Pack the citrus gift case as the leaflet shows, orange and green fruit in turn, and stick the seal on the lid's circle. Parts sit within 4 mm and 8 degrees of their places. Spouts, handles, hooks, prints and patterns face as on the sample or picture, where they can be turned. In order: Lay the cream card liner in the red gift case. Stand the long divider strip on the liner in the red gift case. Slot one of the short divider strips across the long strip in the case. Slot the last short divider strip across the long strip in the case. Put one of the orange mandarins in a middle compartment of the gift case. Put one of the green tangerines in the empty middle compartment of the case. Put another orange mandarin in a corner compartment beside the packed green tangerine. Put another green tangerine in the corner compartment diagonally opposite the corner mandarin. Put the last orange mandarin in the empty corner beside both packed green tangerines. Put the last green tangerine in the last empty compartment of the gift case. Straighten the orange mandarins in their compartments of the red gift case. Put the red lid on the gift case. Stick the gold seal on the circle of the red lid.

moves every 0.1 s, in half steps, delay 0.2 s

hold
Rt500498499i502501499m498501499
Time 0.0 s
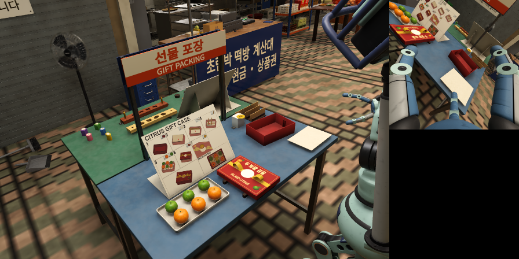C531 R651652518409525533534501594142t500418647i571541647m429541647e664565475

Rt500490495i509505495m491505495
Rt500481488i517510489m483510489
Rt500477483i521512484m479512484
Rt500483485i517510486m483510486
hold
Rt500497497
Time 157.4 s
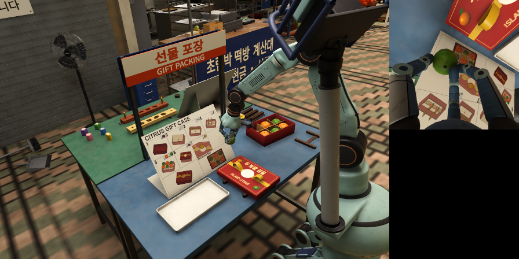C531 R522679527480597513427494432034t500448648i509508647m510494626e590564480

R570512583500480485500
R568510586497480481500
R567508588495480481500
R564506591489480478500
R557502593485480479500
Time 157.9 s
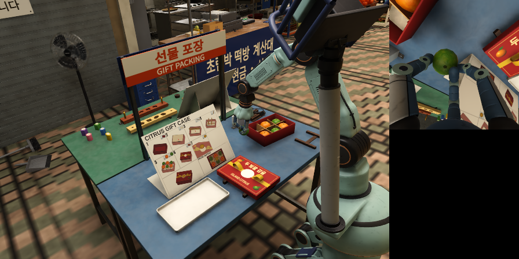C531 R542682550492599508441501420034t500448648i509508647m510494626e590568490

R554500594483480478500
R551500590481482477500
R540510575483486482500
R530522558488488487500
R518528531492492492500
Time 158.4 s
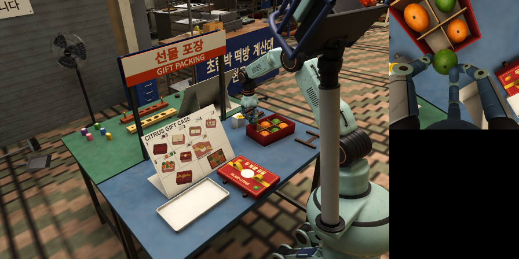C531 R556683573511599491455497411034t500448648i509508647m510494626e586583510

R506526511
R501516503
hold
hold
hold
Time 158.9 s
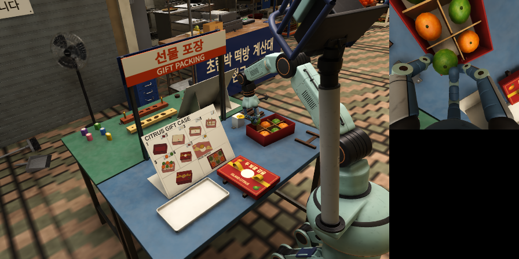C531 R559688578514598488459495409033t500448648i509508647m510494626e585589516

hold
R499504497496504500500
R500512496490510503500
R500524496490512504500
R501532498492510503500
R501534498495506502500
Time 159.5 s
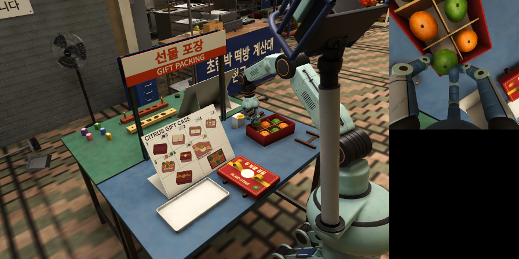C531 R558691577511598481453489413033t500448648i509508647m510494626e585591518

R500532500
R500526500
R500522500
R500512500
hold
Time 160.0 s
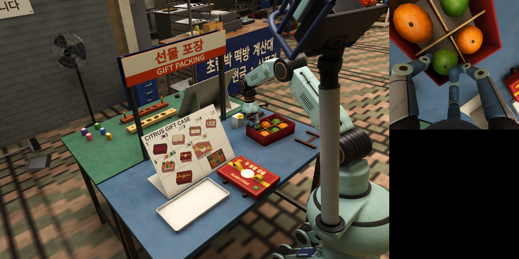C531 R558699576510597479451487414033t500448648i509508647m510494626e584595521

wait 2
Rt500490499i503496499m501500501
Rt500488499i505496499m503499500
Rt500488499i506497500
Rt500496500i502499500m501500500
Rt500506500i498501500m499501500
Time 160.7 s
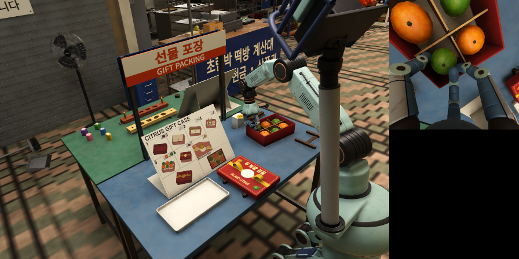C531 R558699577510597480451487414041t500439647i512504646m511494627e584595521

Rt500510501i497502500
Rt500509500
Rt500506499
Rt500502499i499500500
hold
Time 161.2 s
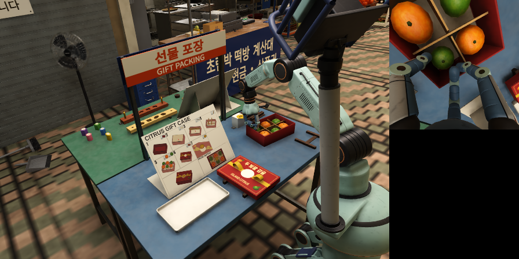C531 R558699577510597480451487414036t500446648i511506647m511494626e584595521

hold
R500478500
R500454500
R501430498
R501414498500502500500
R506412502503514499500
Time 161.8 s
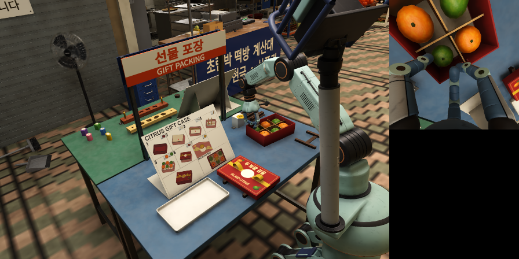C531 R559690576510597480451487414035t500447647i510506647m511494627e586591519

R514426503508528497500
R520456504512540496500
R522478505515548495500
R524490505514552497500
R526494506514552497500
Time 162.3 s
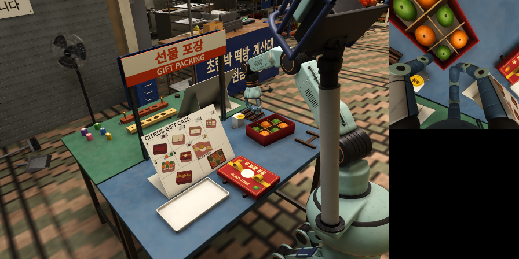C531 R562674577508599485432494427035t500447647i510506647m511494627e590582512

R526492506513552499500
R524492505515552500500
R524492505514550502500
R524492504512550503500
R526492504512552503500
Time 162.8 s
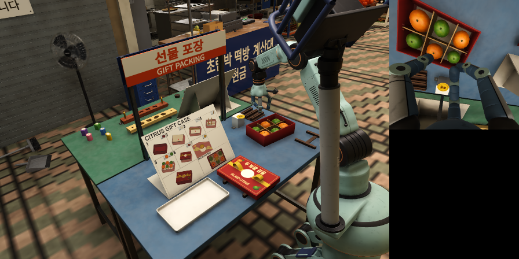C531 R568672579504600495405503468035t500447647i510506647m511494627e595576507

R526492506513552505500
R524494505513552505500
R524492505512554507500
R526492506511552509500
R526492504511552509500
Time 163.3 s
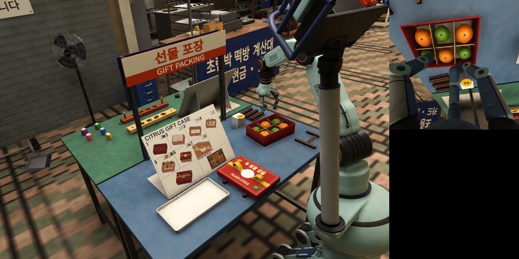C531 R575670581500600506402499518035t500447647i510506647m511494627e599571501

R524492504509552510500
R524492505511552511500
R526494506510550513500
R526492506509550515500
R524492505509552515500
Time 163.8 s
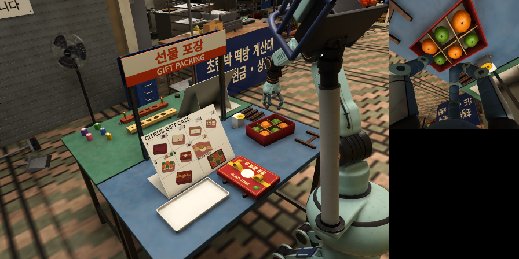C531 R582668583496598518426485566035t500447647i510506647m511494627e603568496

R524492504509550515500
R523494503507544516500
R519494506505540515500
R516496504504530510500
R510498502503518508500
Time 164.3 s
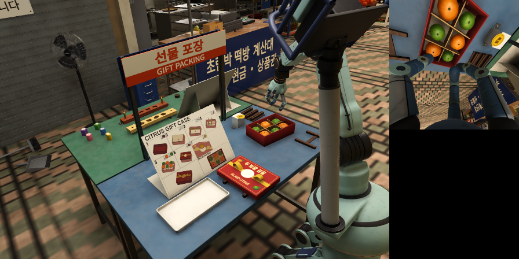C531 R588666584492596527461472588035t500447647i510506647m511494627e605565492

R504498500501508503500
hold
R500500500500500500500
hold
hold
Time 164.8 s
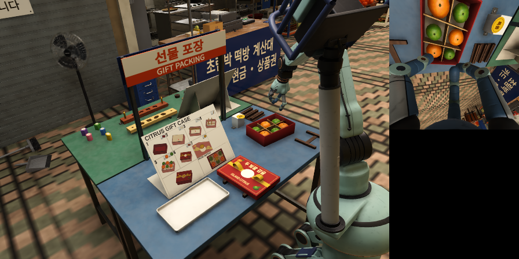C531 R590665585492595530474469591035t500447647i510506647m511494627e606564491

hold
Rt500505500i529517500m464520519
Rt500493500i538522501m438535520
Rt500483500i539523501m439535516
Rt500469500i538522499m453527505
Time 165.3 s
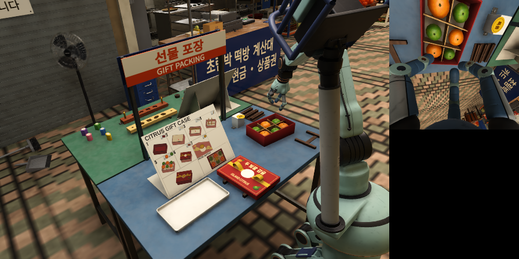C531 R590666585491595530474469591055t500448647i531518648m483510644e606564491

Rt500465492i535520492m463521493
Rt500465483i538522482m464521485
Rt500474482i528516482m468519480
Rt500484488i519511486
hold
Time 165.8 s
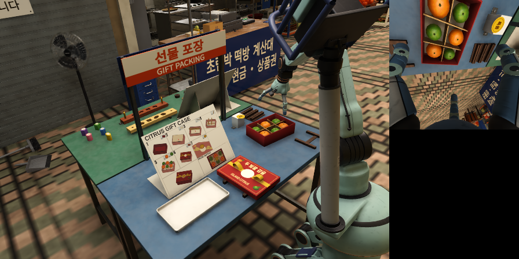C531 R590665585491595530474469591142t500399634i590552633m411552634e606564491

hold
Rt500498498
Rt500500499
R492506503
R481516509
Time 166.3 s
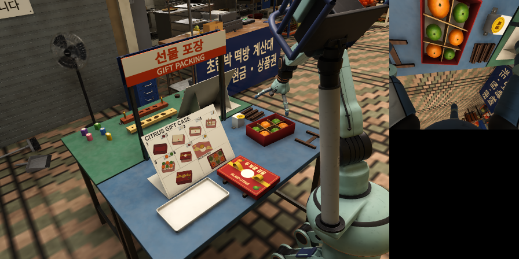C531 R590665585491595530474469591142t500390627i595555629m406555630e606564491

R467528517
R455540525
R447546530
R445548529
R445548529
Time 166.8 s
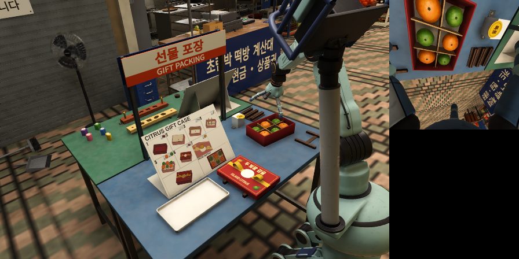C531 R579675591492595529474470592142t500391627i595555629m406555630e602569499

R445548529
R448550526
R456548523
R472544516
R486542507
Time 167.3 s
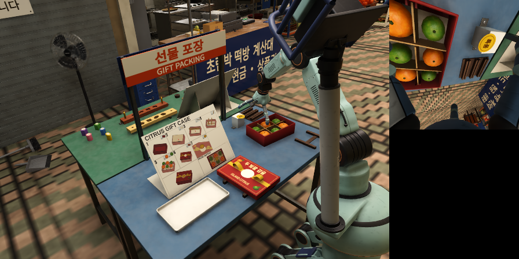C531 R566688598492595529474470592142t500391627i595555629m406555630e595580511

R495536502
R498530499
R500518500
hold
R501502498
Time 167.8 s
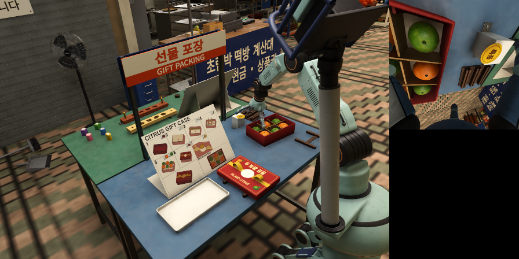C531 R564696599492595529474470592142t500391627i595555629m406555630e592584515

R500502494
R500502494
R500502494
R500500494
hold
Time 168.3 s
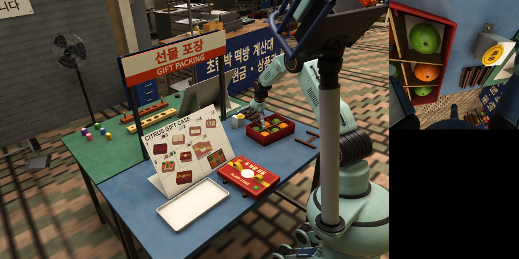C531 R564696597492595529474470592142t500391627i595555629m406555630e592584514

Rt500500499
hold
R499494502
R500482504
R498468514t500498499
R499460530
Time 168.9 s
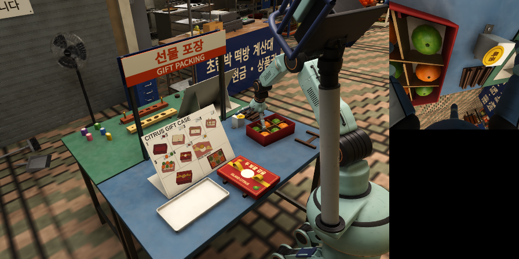C531 R564694597492595529474469592142t500393628i595555629m406555630e593583513

R497466550
R494484571
R493502575
R494514567
R495524548
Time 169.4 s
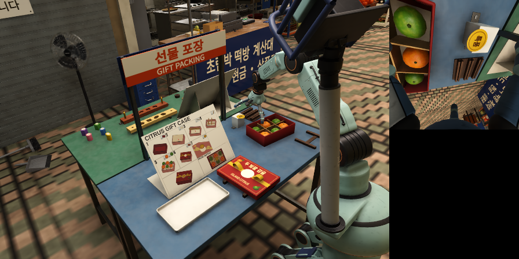C531 R563688610492595529474470592142t500391627i595555629m406555630e593589520

R497536523
R500540506
R500536500
R500522500
hold
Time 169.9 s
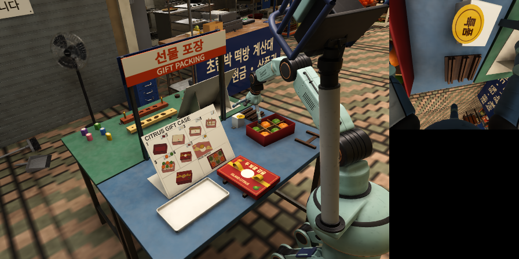C531 R562695618492595529474470592142t500391627i595555629m406555630e591598526

R504518500
R509516499
R509516499
hold
hold
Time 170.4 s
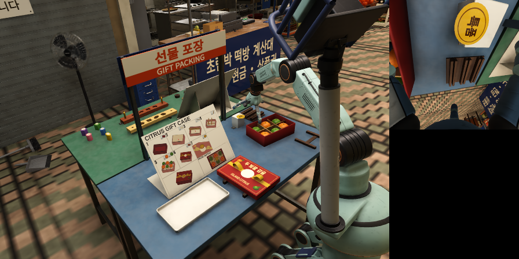C531 R564698618492596527474472592142t500391627i595555629m406555630e592600527

hold
R499492502
R496478500t500501500
R501462503
R513450510
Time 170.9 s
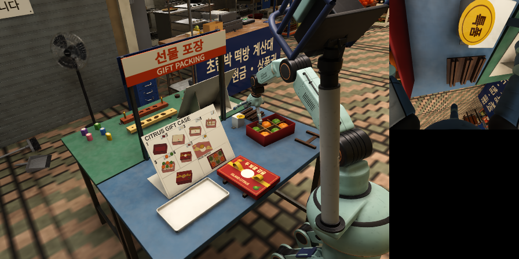C531 R564697618492595529474470592142t500391627i595555629m406555630e592597526

R532458522t500499500
R549484533
R549512533
R528534520
R510542508
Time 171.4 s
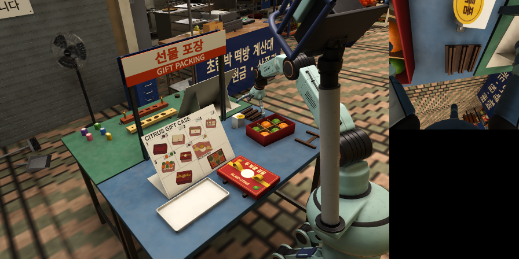C531 R571689624491595529474469592142t500391627i595555629m406555630e597598528

R502536501
R501524498
R500510500
R499504497
R499500493
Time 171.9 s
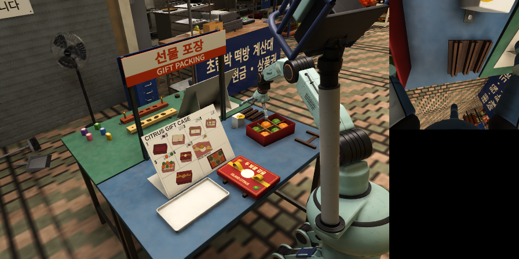C531 R574697625491595529474470592142t500391627i595555629m406555630e597602530

R497500490t500500499
R497500490
R499500493
hold
R498502499t500498499
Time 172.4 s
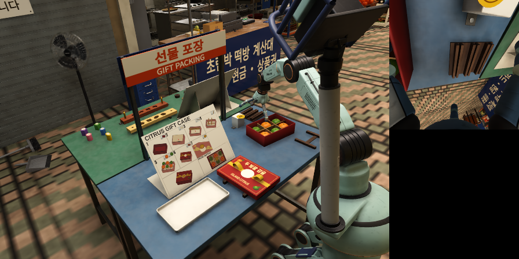C531 R573697623491595529474470592142t500392628i595555629m406555630e596600529

hold
Rt500498498
R500500500t500498499
hold
Rt500498498
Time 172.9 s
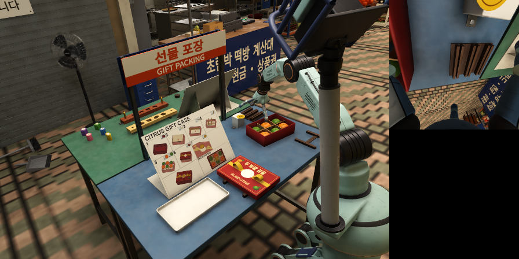C531 R573697623492595529474470592142t500392627i595555629m406555630e596600529

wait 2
Rt500499499
R501492503t500499499
R502480505
R508468506
R520456504
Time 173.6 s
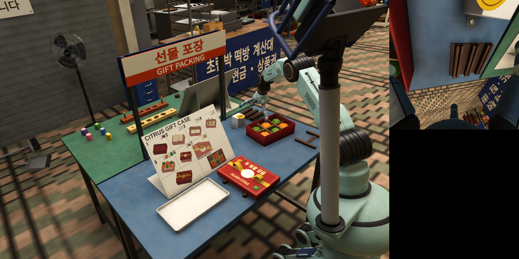C531 R573696624491595529474469591142t500391627i595555629m406555630e597599529

R540462503
R564480507
R577496508
R577506508
R558518507
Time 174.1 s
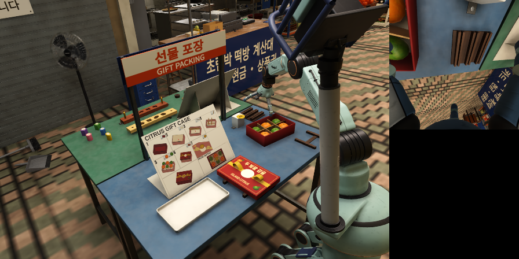C531 R586688625491595530474469591142t500391627i595555629m406555630e603595528

R531534504
R511540500
R502532501
R500520500
R500508500
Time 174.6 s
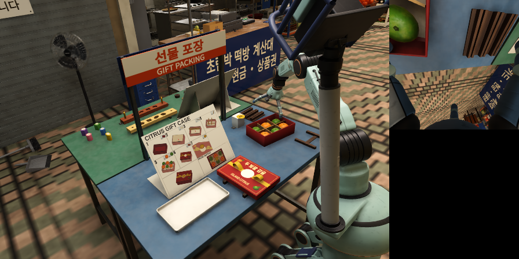C531 R594696626491595529474469591142t500391627i595555629m406555630e606598530

R498502499
R494500500
R491498501
R489500500
R492500499
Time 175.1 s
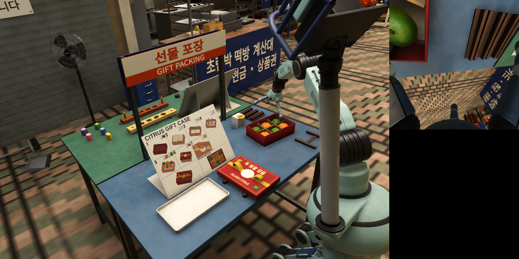C531 R594697626491595530474469591142t500391627i595555629m406555630e606598531

hold
hold
hold
R502492501
R504478502
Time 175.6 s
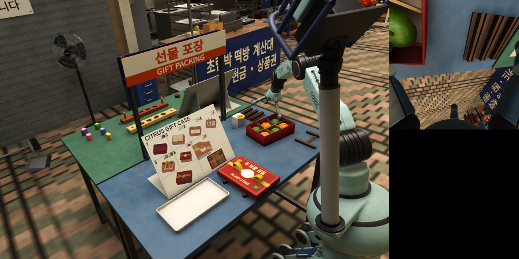C531 R592697626491595530474469591142t500391627i595555629m406555630e605598531

R501466492
R492460471
R481468451
R474488437
R477512445
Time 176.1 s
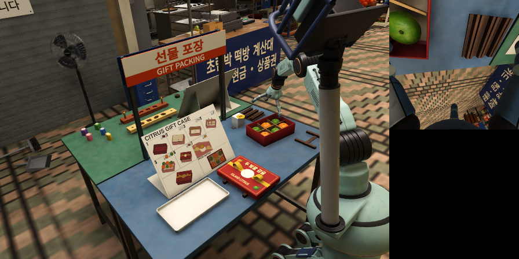C531 R591688620491595530474469591142t500391627i595555629m406555630e605590525

R488534467
R495542487
R499536497
R500524500
hold
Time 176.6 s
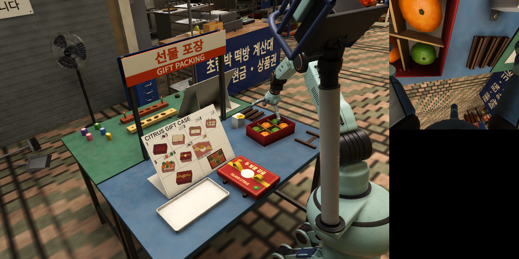C531 R588696612491595530474469591142t500391627i595555629m406555630e602588522

R503502499
R507500499
R509500499
R509500499
R507500499
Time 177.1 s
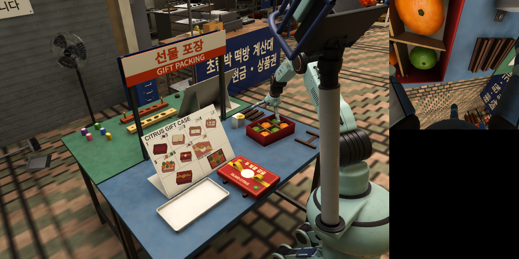C531 R589697612491595529474469592142t500391627i595555629m406555630e603589523

hold
hold
R500502500t500499499
R500494500
R497482501
R495464496t500499499
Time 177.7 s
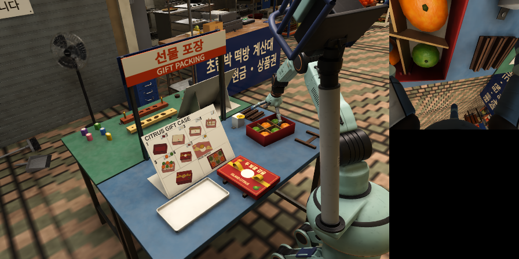C531 R590697612492595529474469592142t500392627i595555629m406555630e603588522

R496446488
R500434470
R503432445
R501432429
R502434423
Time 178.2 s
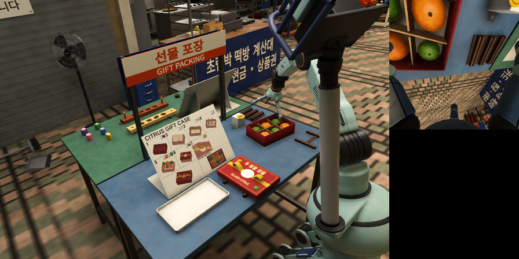C531 R589682605491595530474469591142t500392627i595555629m406555630e604578513

R501442429
R503452441
R501464455
R501474470
R501486483
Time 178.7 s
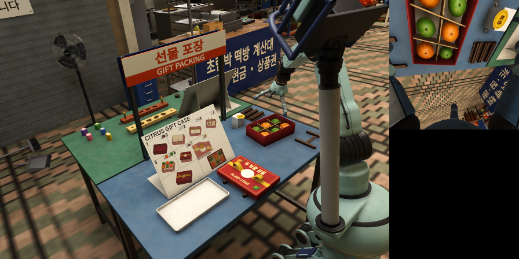C531 R590668589491595530474469591142t500392627i595555629m406555630e606566494

R500494494
hold
hold
hold
hold
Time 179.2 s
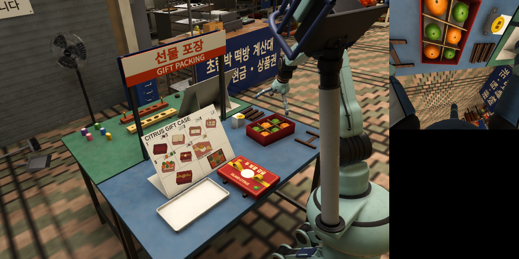C531 R590666585491595530474469591142t500392627i595555629m406555630e606565492

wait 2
R489512511
R477524523
R465538538
R458546545
R454548548
R453550550
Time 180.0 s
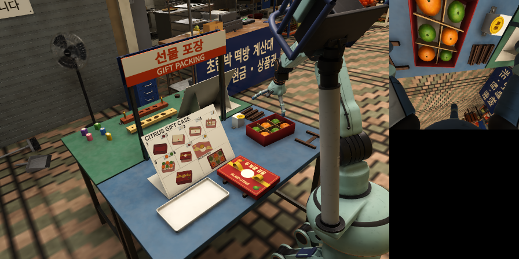C531 R584672591492595529474470592142t500392627i595555629m406555630e603570501

R454548548
R455550546
R465548538
R473548528
R485546515
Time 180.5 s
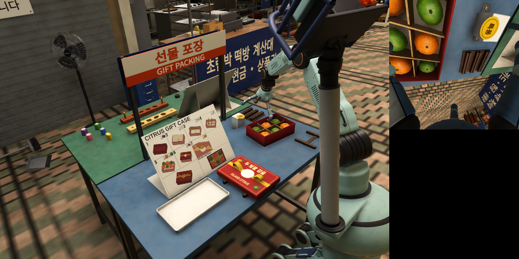C531 R572685604492595529474470592142t500392627i595555629m406555630e596583515

R496544505
R500536500
R500528500
R500516500
hold
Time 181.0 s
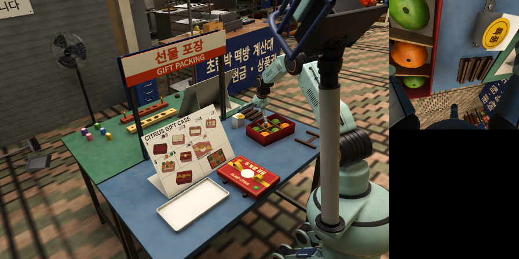C531 R569697607492595529474469592142t500392627i595555629m406555630e594589520

R502500505
R503498510
R503500510
hold
hold
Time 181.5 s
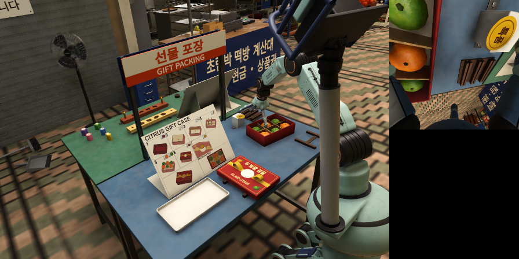C531 R570698609491595529474469592142t500392627i595555629m406555630e594590521

R501498498
R500486496
R500470494
R504450491
R513436484
